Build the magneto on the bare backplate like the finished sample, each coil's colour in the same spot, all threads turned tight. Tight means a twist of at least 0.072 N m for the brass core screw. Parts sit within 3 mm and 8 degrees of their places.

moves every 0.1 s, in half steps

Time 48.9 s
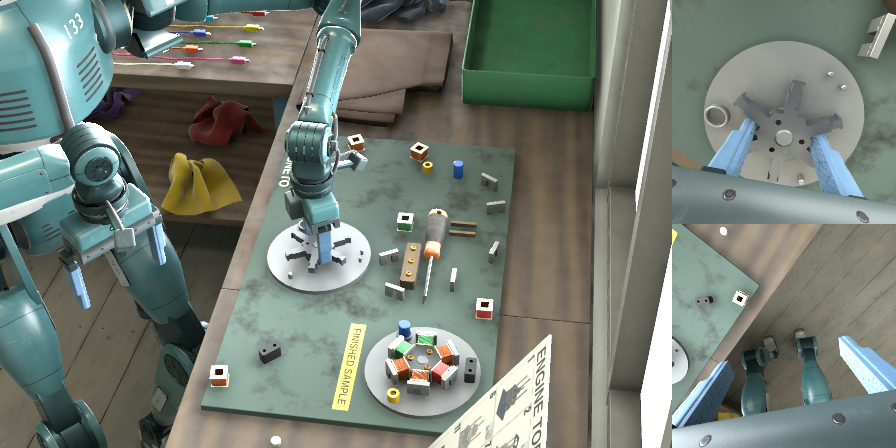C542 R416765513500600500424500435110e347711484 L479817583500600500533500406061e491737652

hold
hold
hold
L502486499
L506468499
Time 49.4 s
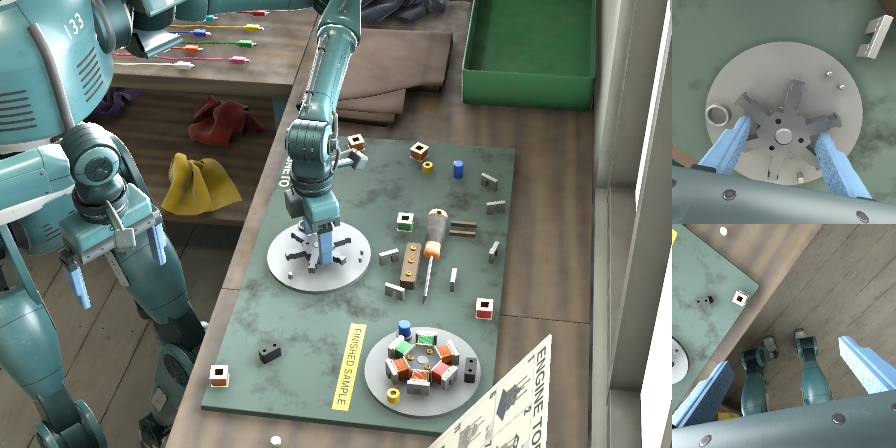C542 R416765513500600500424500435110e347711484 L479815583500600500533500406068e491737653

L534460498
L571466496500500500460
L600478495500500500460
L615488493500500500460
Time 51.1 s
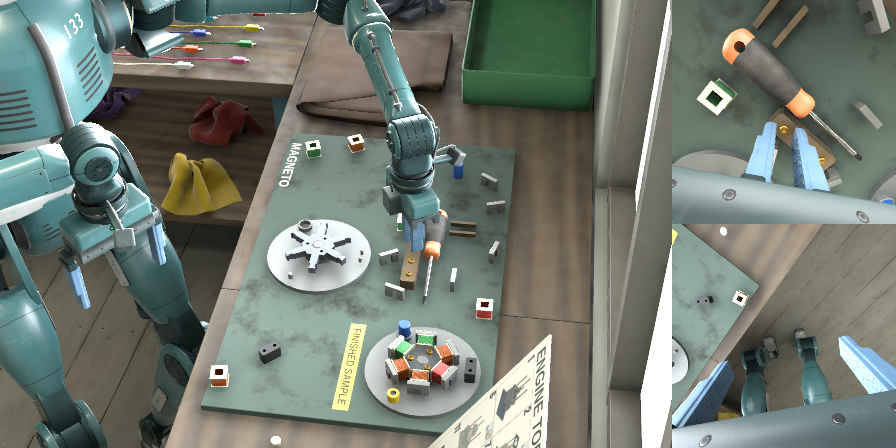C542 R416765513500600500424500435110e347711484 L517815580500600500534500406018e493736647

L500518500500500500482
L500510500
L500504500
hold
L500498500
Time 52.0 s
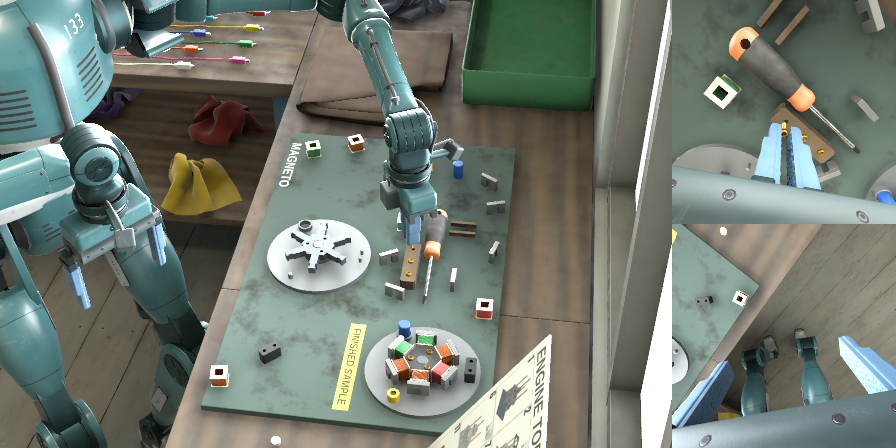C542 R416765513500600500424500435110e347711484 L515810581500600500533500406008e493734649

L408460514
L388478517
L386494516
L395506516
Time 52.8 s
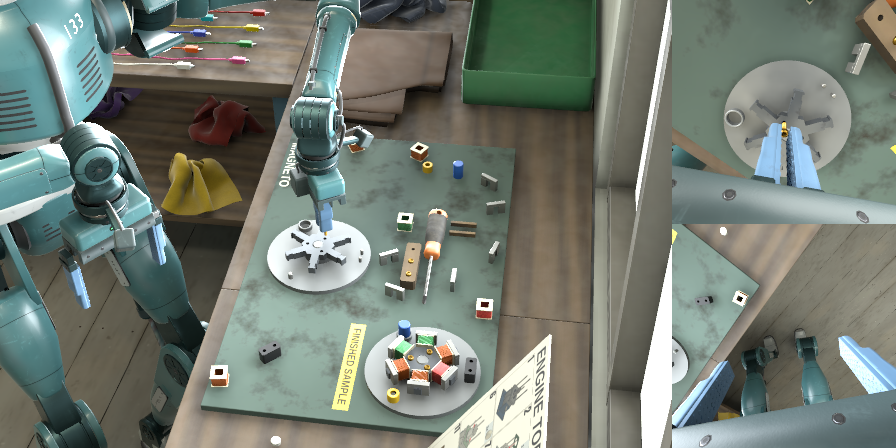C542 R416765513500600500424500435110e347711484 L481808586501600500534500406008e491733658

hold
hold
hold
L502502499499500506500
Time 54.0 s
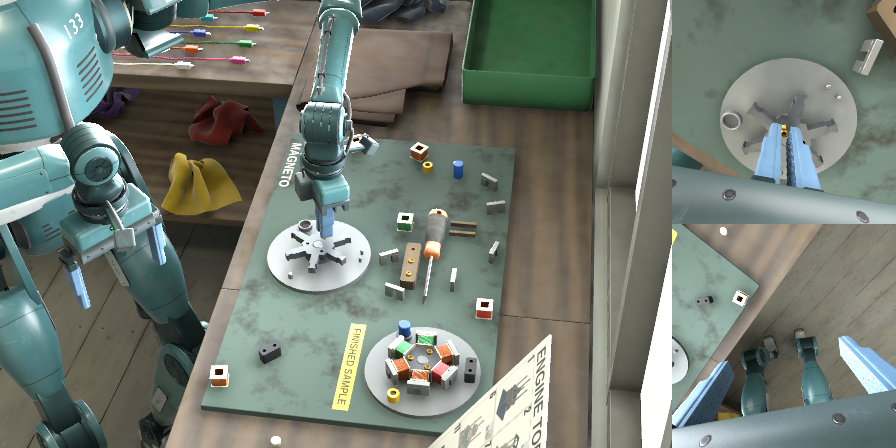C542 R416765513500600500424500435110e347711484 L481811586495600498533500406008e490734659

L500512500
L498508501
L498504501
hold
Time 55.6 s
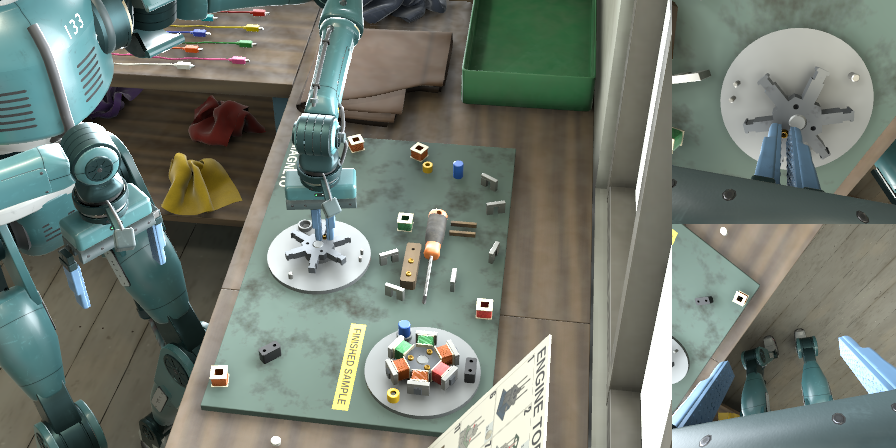C542 R416765513500600500424500435110e347711484 L481813586500600506401499513008e492734653

L499500498500620500500
L499500498500620500500
L497500499500620500500
L497500499500620500500e500490504
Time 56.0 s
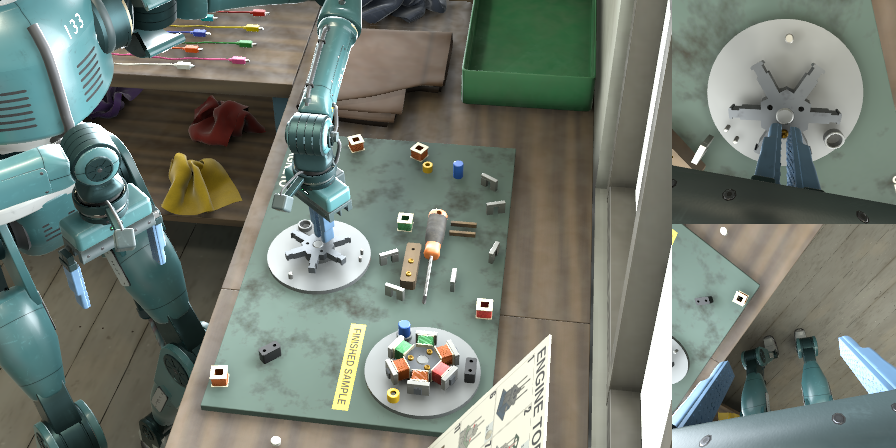C542 R416765513500600500424500435110e347711484 L481813586504600504445499583008e492733653

L497500499500618500500
L497500499500620500500
L497498499501620502500
L497498499501620502500
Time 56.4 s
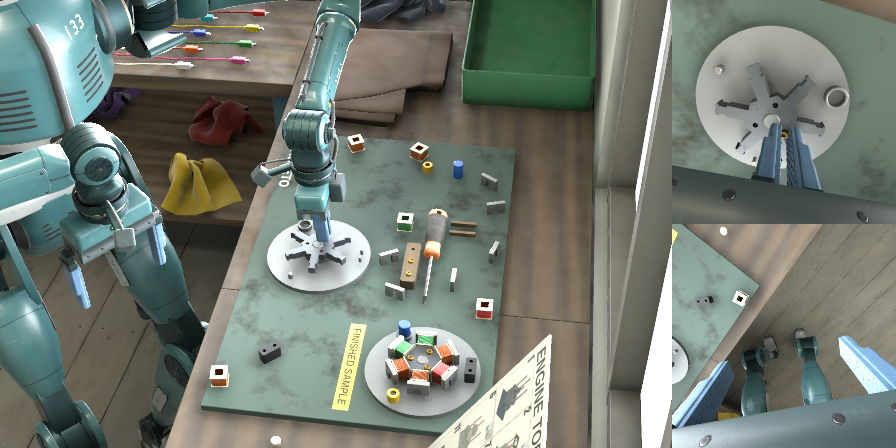C542 R416765513500600500424500435110e347711484 L481813586506600500527498596008e492731655

L500498500500620500500
L500498500498620501500e497486511
L500500500500618500500
L500498500500606500500
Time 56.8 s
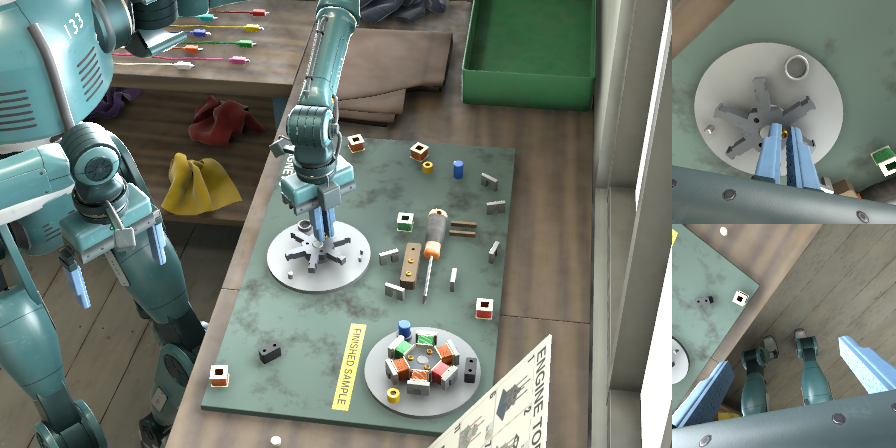C542 R416765513500600500424500435110e347710484 L481813586503600496590499543008e491729657

L500498500500588500500
L500498500500554500500
hold
hold
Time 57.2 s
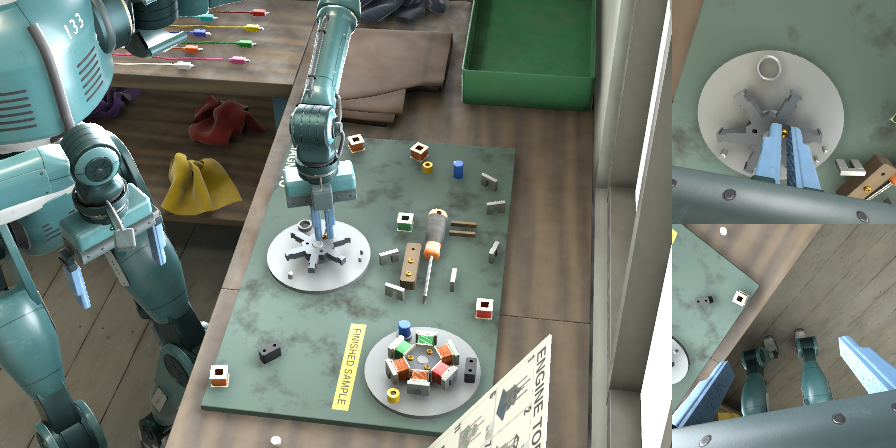C542 R416765513500600500424500435110e347711484 L481813586501600495599499512008e491729657

L500498500500500500500
hold
L500498500500500500510
L500498500500500500508
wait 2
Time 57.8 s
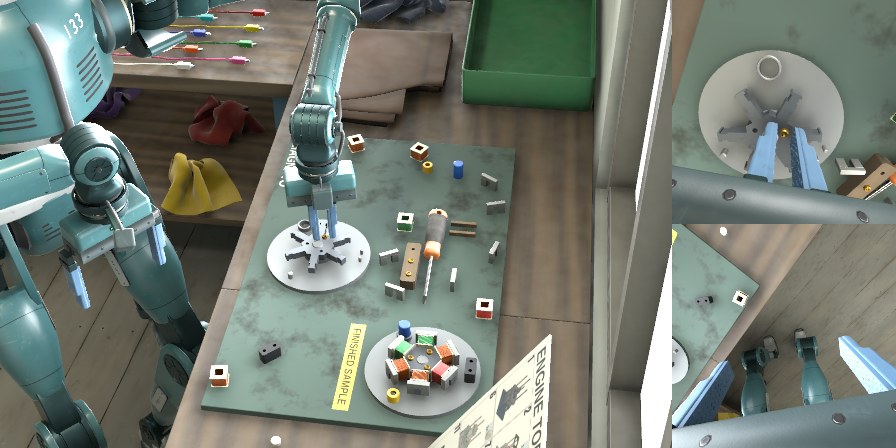C542 R416765513500600500424500435110e347711484 L481813586501600495599499512016e491729657

L500502500500494500500
L500502500507464503500
L502500499510430505500
L501500497508404505500
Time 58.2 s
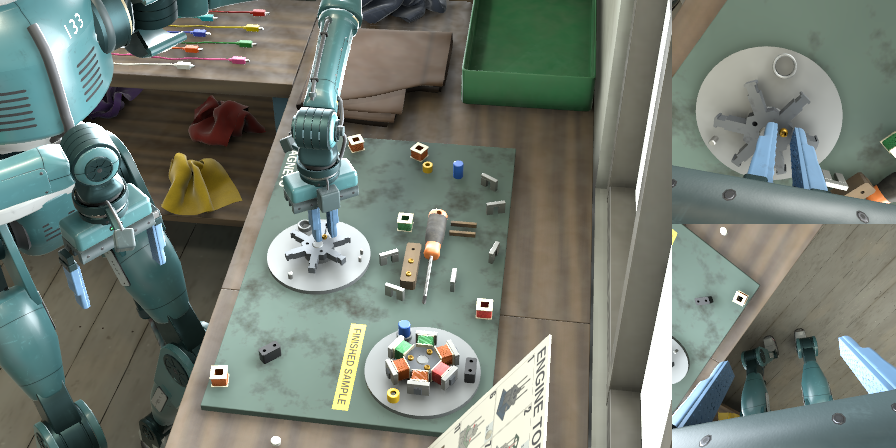C542 R416765513500600500424500435110e347711484 L481813586500600500590500544016e492730655

L500500500503388501500e502502492
L498500501500382500500
L500500500500380500500
L500500500500380500500
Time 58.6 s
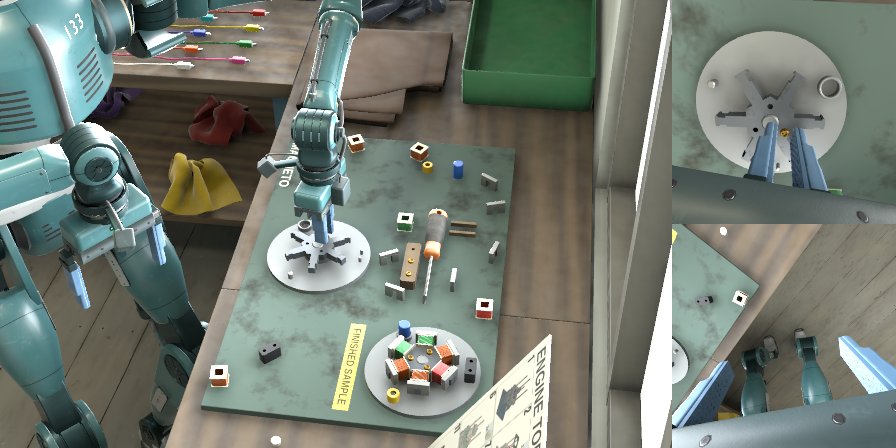C542 R416765513500600500424500435110e347711484 L481813586500600500526500597016e492731655

L500502500500380500500e500502500
L500500500500380500500
L500500500500380500500
L501500502500380500500
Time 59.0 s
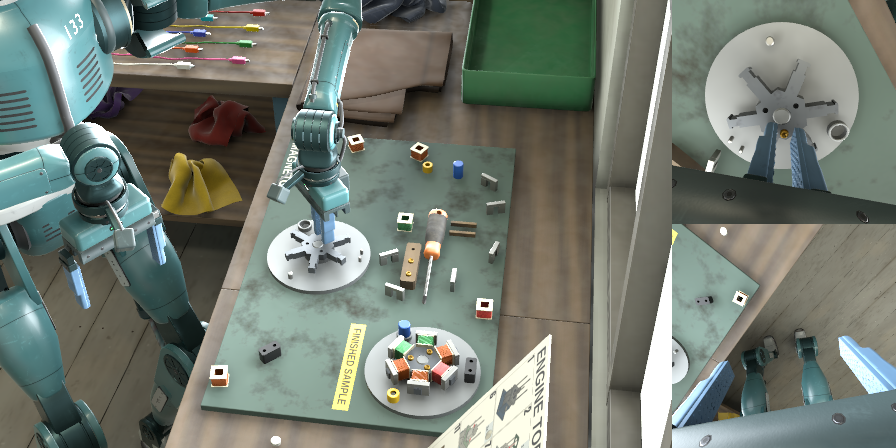C542 R416765513500600500424500435110e347711484 L481813586500600501444499583016e491732655

L500500500500380500500e500500500
L500500500500380500500
L499500498500378500500
L500502500500378500500
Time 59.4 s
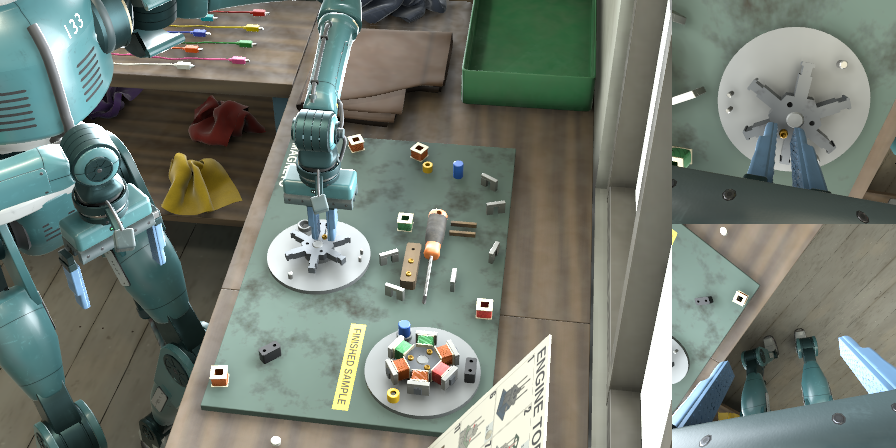C542 R416765513500600500424500435110e347711484 L481813586500600501401500510016e491732655

L500500500500380500500
L501500502500380500500e499500503
L500500500500380500500
L500500500500380500500
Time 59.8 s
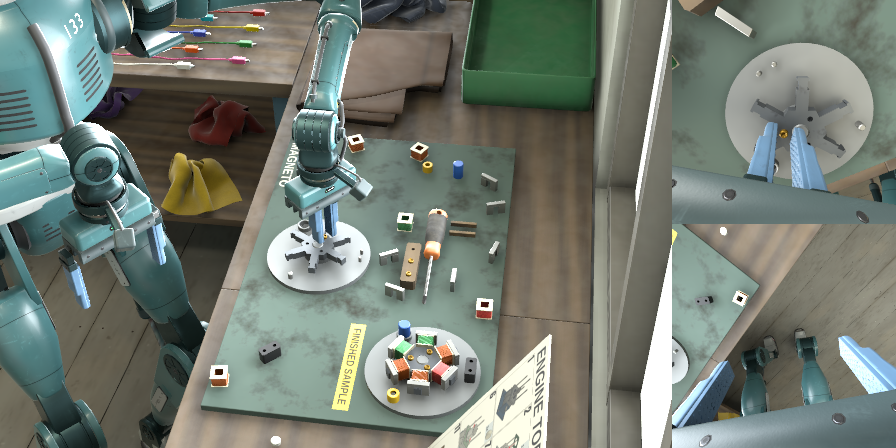C542 R416765513500600500424500435110e347711484 L481813586500600501427500431016e491733656

L500500500500380500500
L500500500500380500500
L500500500500380500500e499502503
L500500500500378500500
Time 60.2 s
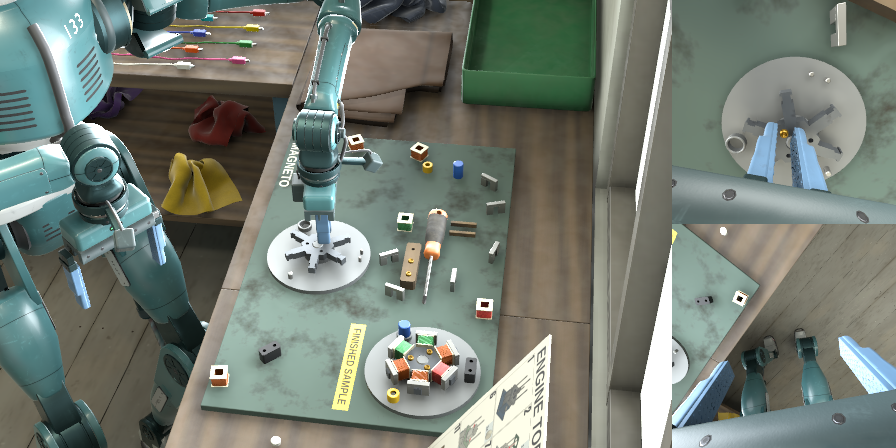C542 R416765513500600500424500435110e347711484 L481813586499600501505501400016e491734656

L500500500499382498500
L500500500499394498500
L500500500500410500484e501498497
L500500500500446500500
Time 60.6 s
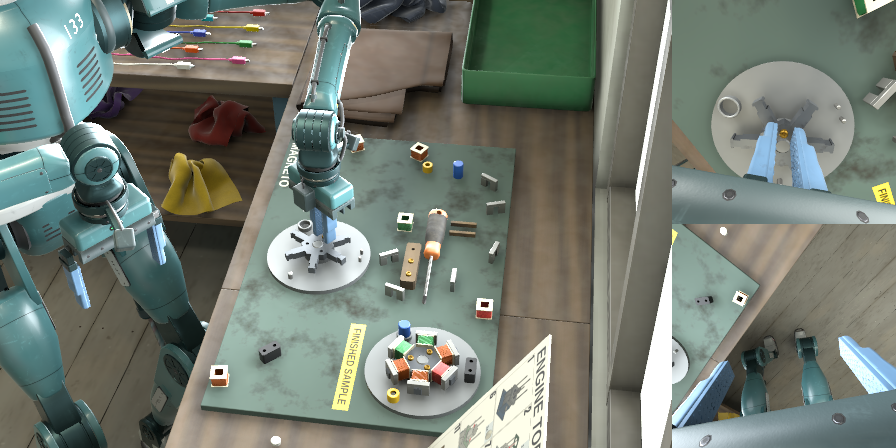C542 R416765513500600500424500435110e347711484 L481813586500600501569501428011e491735657

L499500498500478500500
hold
L500500500498506501500
L500500500498538501500
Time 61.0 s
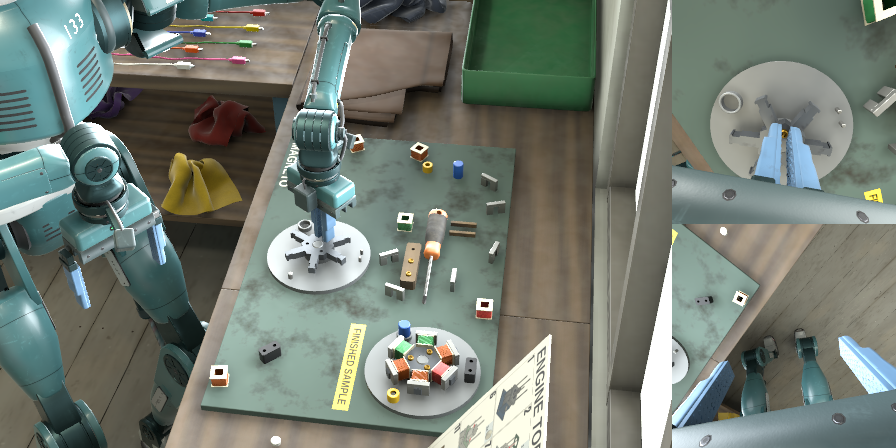C542 R416765513500600500424500435110e347711484 L481813586500600500569500428007e491735657

L500500500500572500500
L500500500502598499500
L500500500500614500500
L500500500500620500500
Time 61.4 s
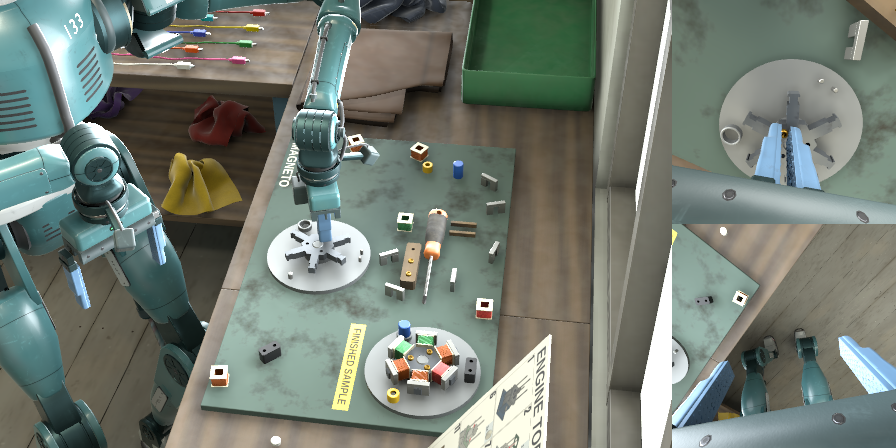C542 R416765513500600500424500435110e347711484 L481813586500600500503500400008e491735657

L500500500500622500500e502492496
L500500500500622500500
L500500500500622500500
L500500500500622500500
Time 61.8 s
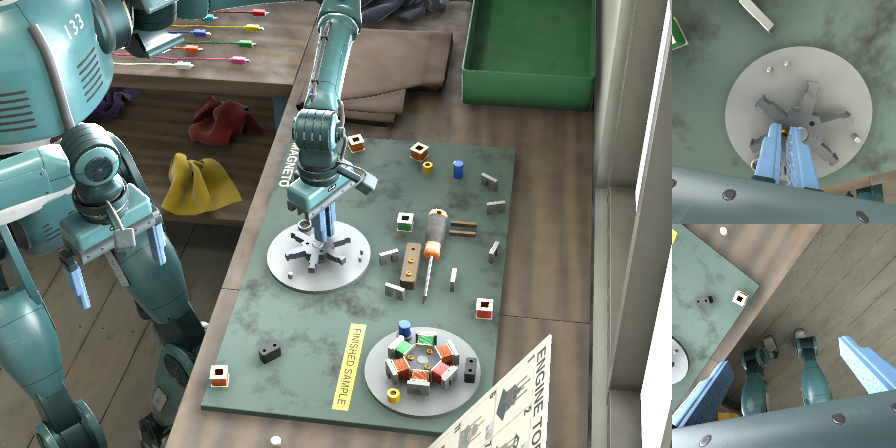C542 R416765513500600500424500435110e347711484 L481813586500600500426500433008e491733656

L500500500502624499500
L500500500502624499500e503492493
L500500500500622500500
L500500500500622500500
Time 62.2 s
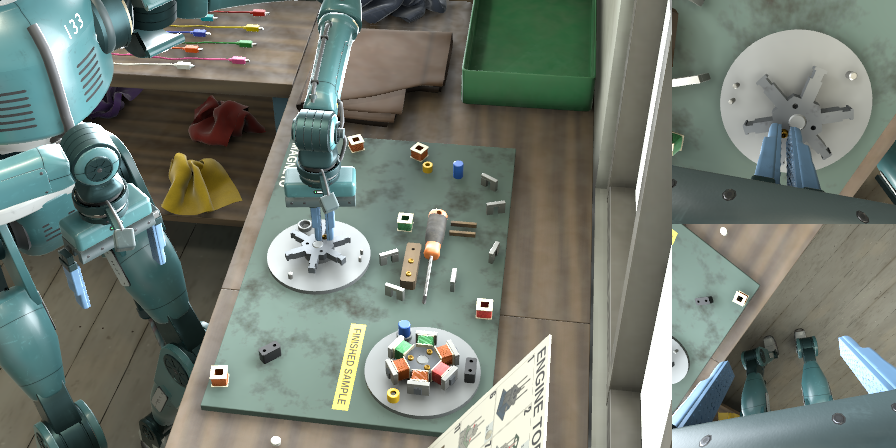C542 R416765513500600500424500435110e347711484 L481813586500600501401500515008e491732655

L500500500500622500500
L500500500500622500500
L500500500500622500500e502490496
L500500500500624500500
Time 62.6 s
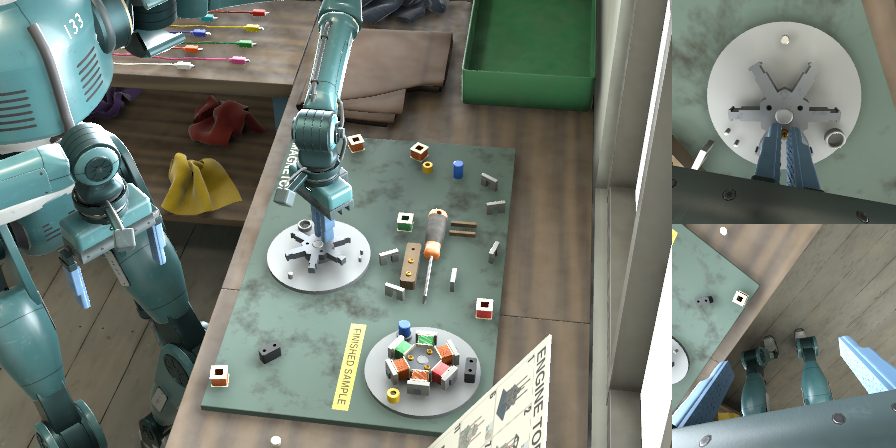C542 R416765513500600500424500435110e347711484 L481813586500600500449500586008e491732655

L500500500500624500500
L500500500500622500500
L500500500500622500500
L500500500500622500500e502490496
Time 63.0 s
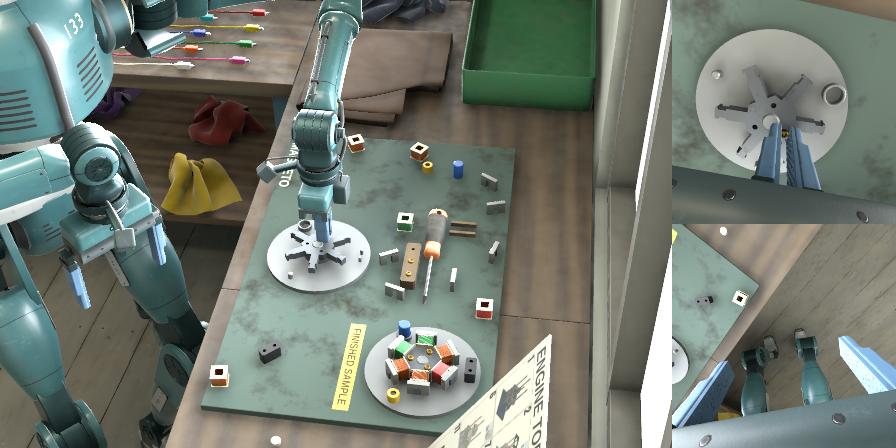C542 R416765513500600500424500435110e347711484 L481813586500600500533500594008e492731655

L500500500500622500500
L500500500500622500500
L500500500500620500500
L500500500500610500500
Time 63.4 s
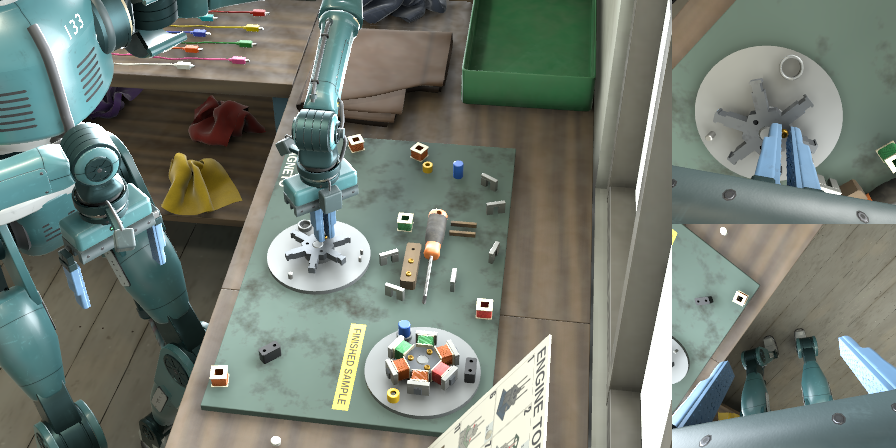C542 R416765513500600500424500435110e347711484 L481813586500600501593500536008e492730654

L500500500500592500500
L500500500500556500500
hold
hold
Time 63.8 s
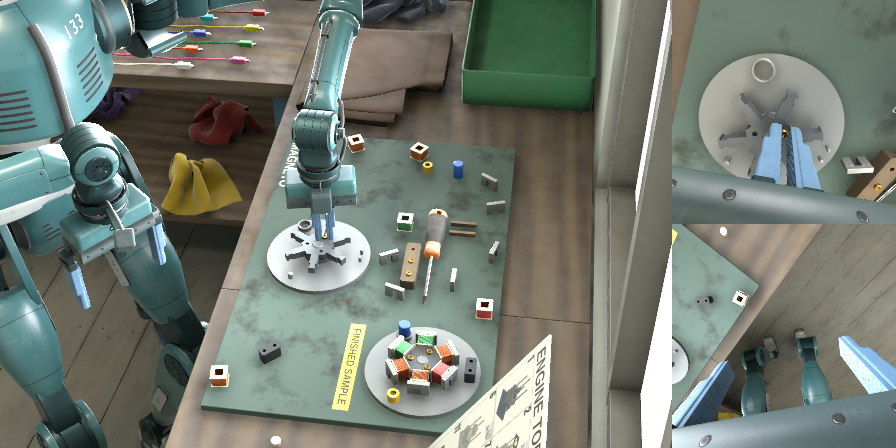C542 R416765513500600500424500435110e347711484 L481813586500600501600500503008e492730654

hold
L500500500500500500510
L500500500500500500508
hold
hold
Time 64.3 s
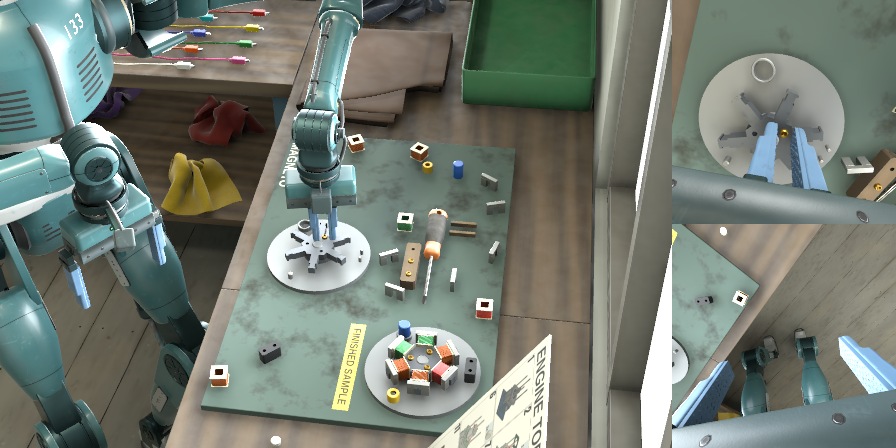C542 R416765513500600500424500435110e347711484 L481813586500600500600500503016e492730654

L500500500500480500500
L500500500500446500500e501496497
L500500500500414500500
L499500498500392500500
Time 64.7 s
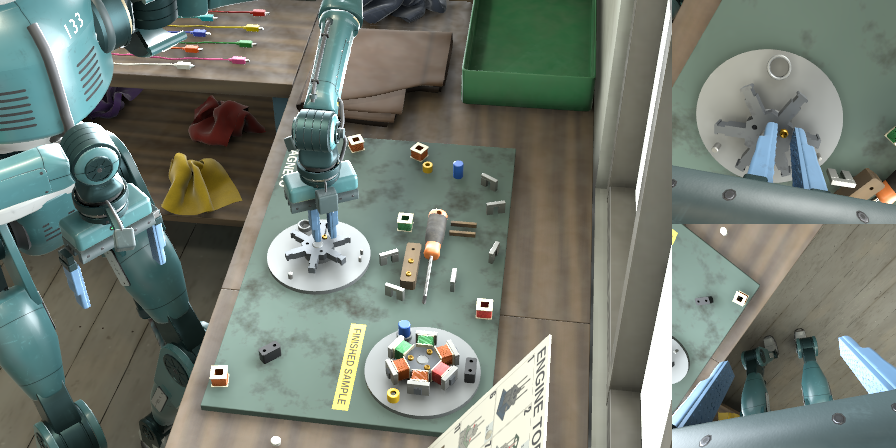C542 R416765513500600500424500435110e347710484 L481813586500600500593500537016e492729654

L500500500500382500500
L502500499500378500500
L500500500500378500500e500502500
L500500500500378500500
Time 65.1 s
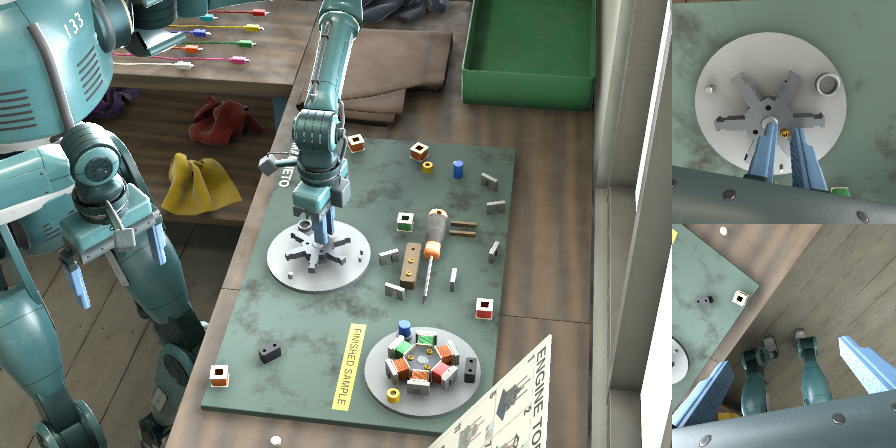C542 R416765513500600500424500435110e347711484 L481813586500600501533500594016e492731655

L500500500500378500500
L500500500500376500500
L500500500500376500500e499504498
L500500500500378500500
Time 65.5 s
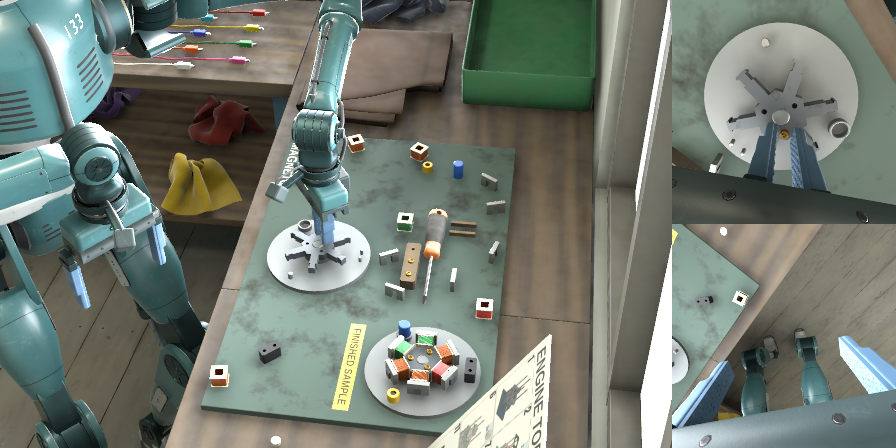C542 R416765513500600500424500435110e347711484 L481813586500600500448500585016e491732655

L500500500500378500500
L501500502500378500500
L500500500500376500500e500500500
L500500500500376500500
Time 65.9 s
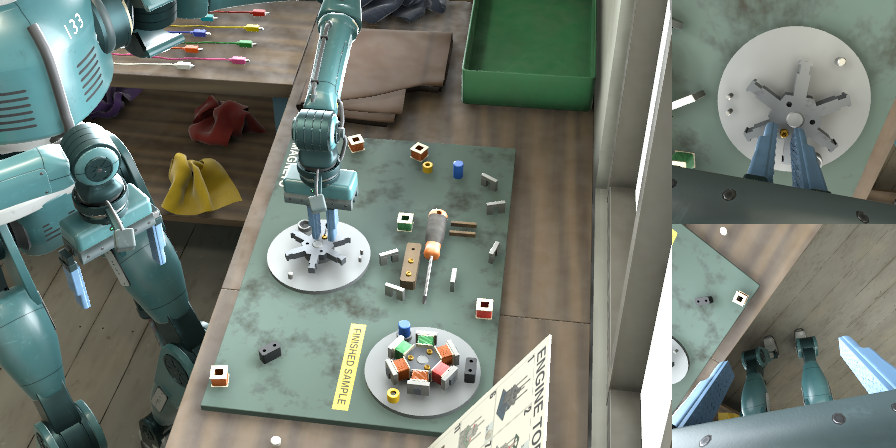C542 R416765513500600500424500435110e347710484 L481813586500600500401500514016e491733656

L499500498500378500500
L500500500500378500500
L500500500500376500500
L500500500500376500500e500500504
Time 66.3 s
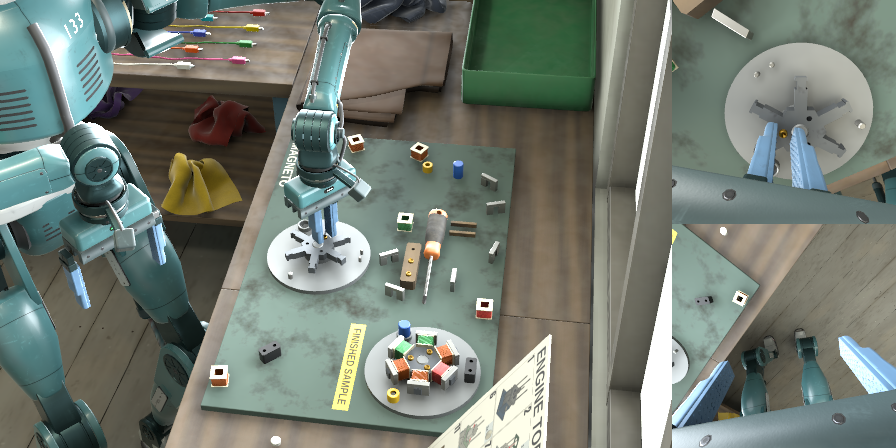C542 R416765513500600500424500435110e347710484 L481813586500600501426500433016e491734656

L500500500500378500500
L500500500498378501500
L498500501498378501500
L500500500500378500500e500500500
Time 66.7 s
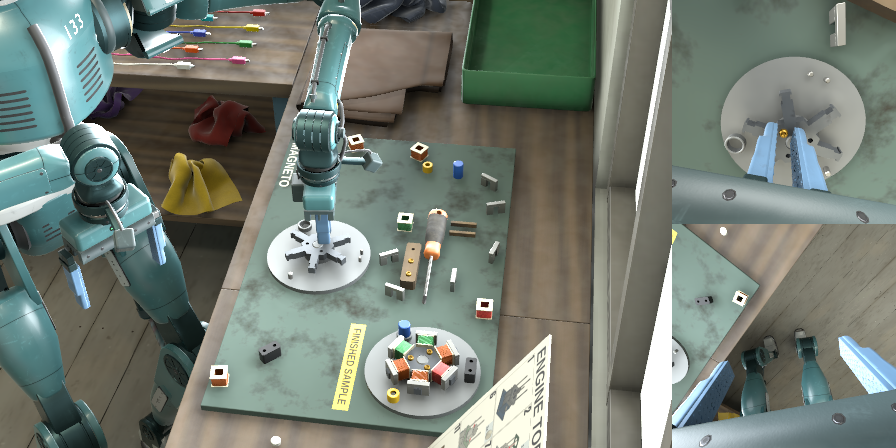C542 R416765513500600500424500435110e347711484 L481813586500600500505500400016e491735657

L500500500500384500500
L500500500500396500500
L500500500500426500484
L500500500500464500500
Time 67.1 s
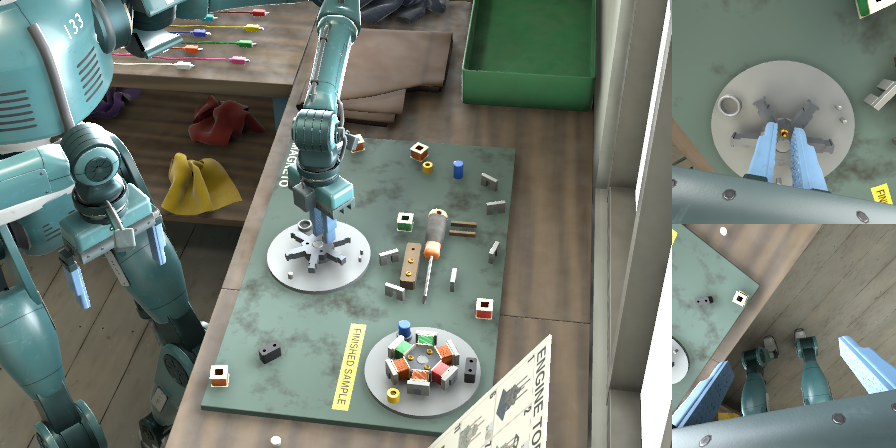C542 R416765513500600500424500435110e347711484 L481813586500600500569501428013e490735657

hold
hold
L500500500500520500500
L500500500500554500500
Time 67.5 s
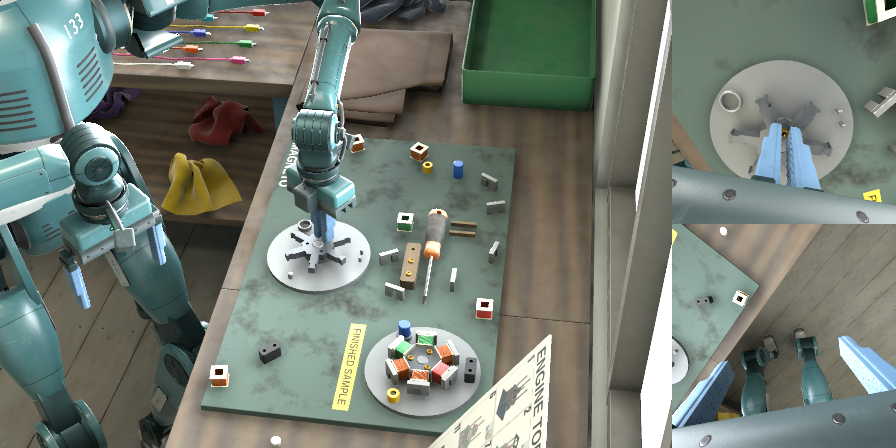C542 R416765513500600500424500435110e347711484 L481813586500600500569500428007e490735657

L500500500500586500500
L500500500500608500500e502492496
L500500500500618500500
L500500500500622500500
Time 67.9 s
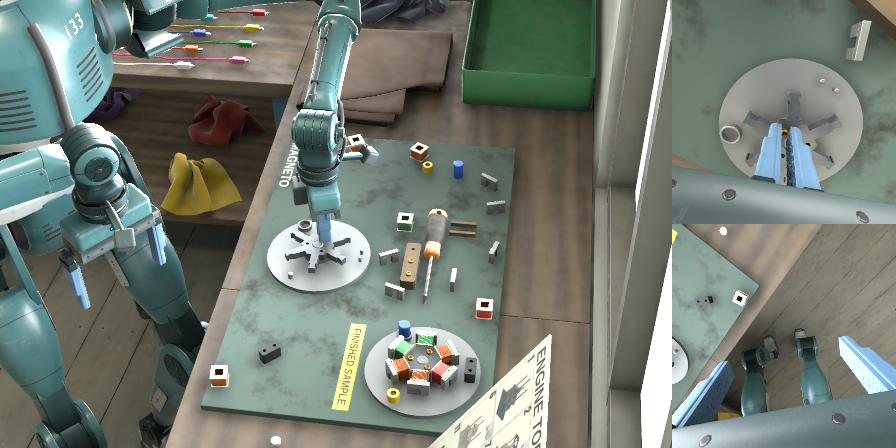C542 R416765513500600500424500435110e347711484 L481813586500600500505500400007e491734656

L500500500500622500500
L500500500500622500500
L500500500500622500500e502490496
L500500500500622500500
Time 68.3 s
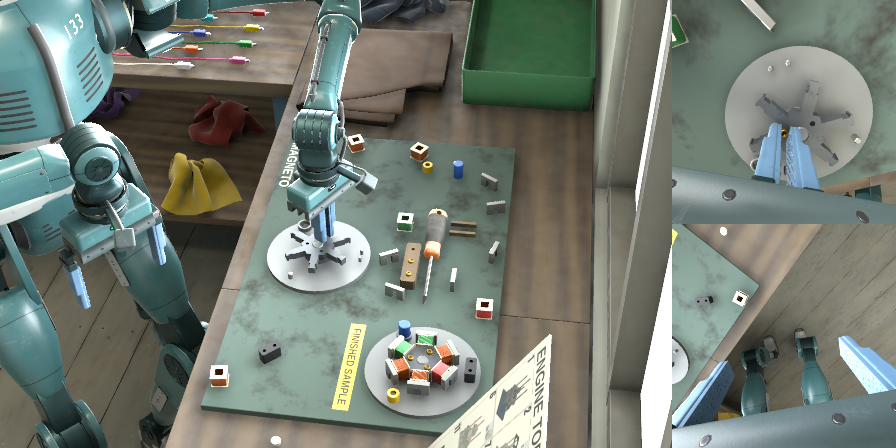C542 R416765513500600500424500435110e347711484 L481813586500600500427500432007e491733656

L500500500500624500500
L500500500500624500500
L499500498500622500500
L499500498500622500500
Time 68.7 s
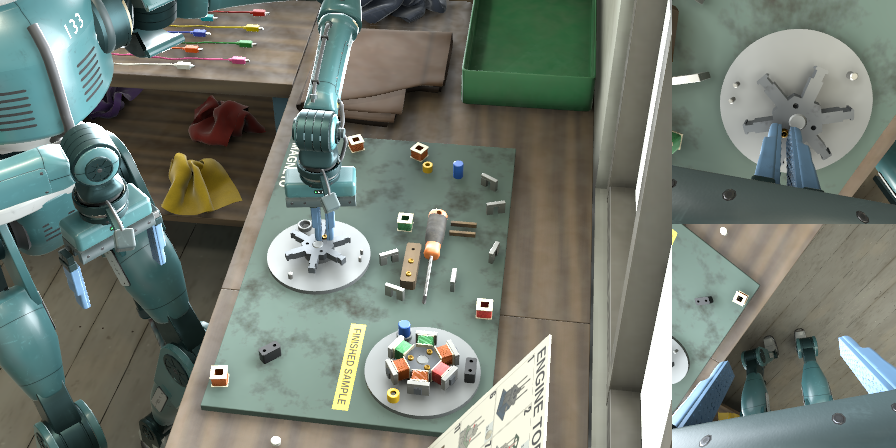C542 R416765513500600500424500435110e347711484 L481813586500600501401499514007e491733656

L499500498500622500500e502494496
L499500498500624500500
L499500498500624500500
L499500498500622500500e502494499
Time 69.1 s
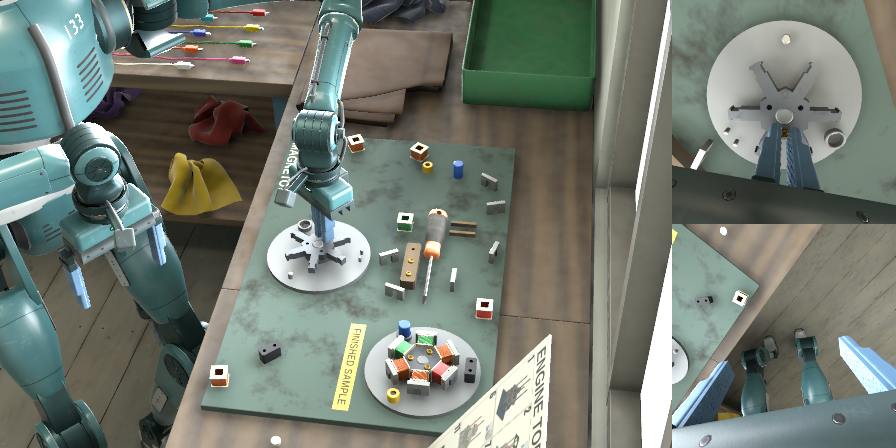C542 R416765513500600500424500435110e347711484 L481814586500600501448499585007e491732655

L499500498498622501500
L499500498498622501500
L500500500500622500500e502490499
L500500500500622500500
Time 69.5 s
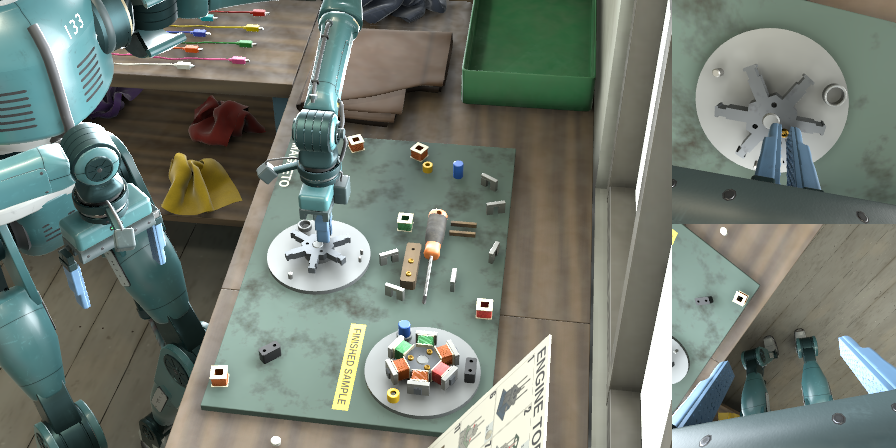C542 R416765513500600500424500435110e347711484 L481814586500600500532500595007e492731655

L500500500500624500500
L500500500500622500500
L500500500500616500500
L500500500500602500500
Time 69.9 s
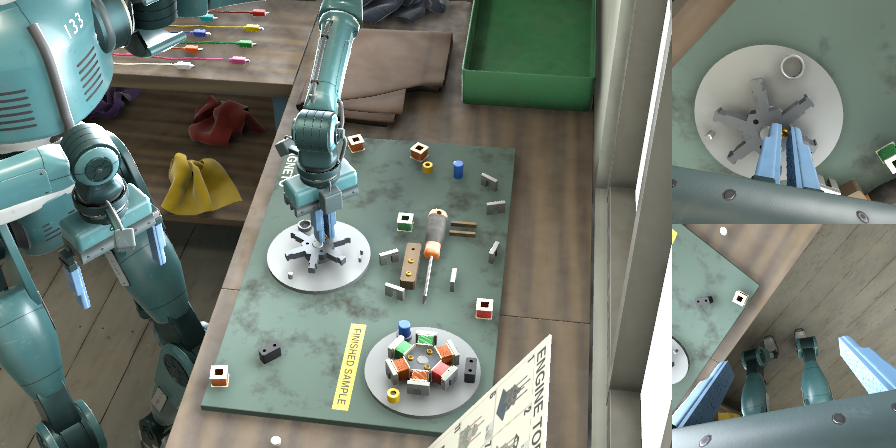C542 R416765513500600500424500435110e347710484 L481814586500600500593500537007e492730654

L500500500500574500500e502492499
L500500500500536500500
hold
hold
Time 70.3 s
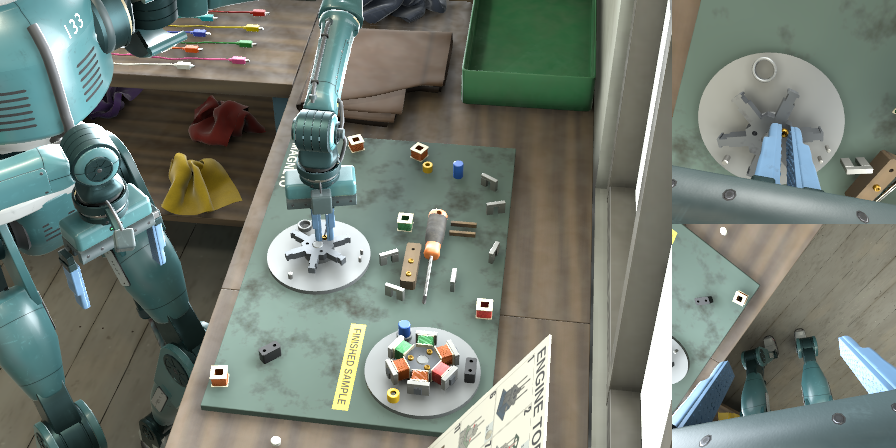C542 R416765513500600500424500435110e347711484 L481814586500600500600500505007e492729654

L500500500500500500510
L500500500500500500508
hold
hold
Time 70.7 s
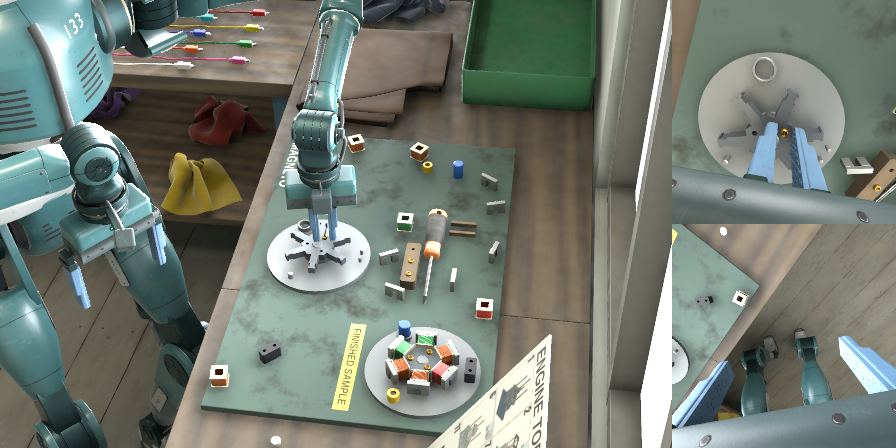C542 R416765513500600500424500435110e347711484 L481814586500600500600500504015e492729654

L500500500500494500500
L500500500500464500500
L500500500500430500500
L500500500500402500500
